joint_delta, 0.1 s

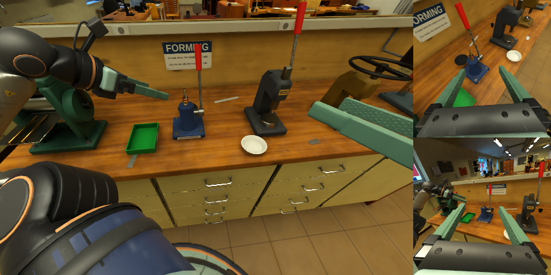R joints 51 15 -17 142 -113 77 32, 333 18 377, 35 93 -7, 90 -36 -24, 80. L joints 116 122 -72 141 -82 74 19, 319 403 277, 81 -6 -59, -5 -100 2, 80. Torso joints 350. Camera 104 50 491, 55 43 -72, 62 -79 0

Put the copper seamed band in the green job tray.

R497500500501500499498500 L448432424456387444546500 T501
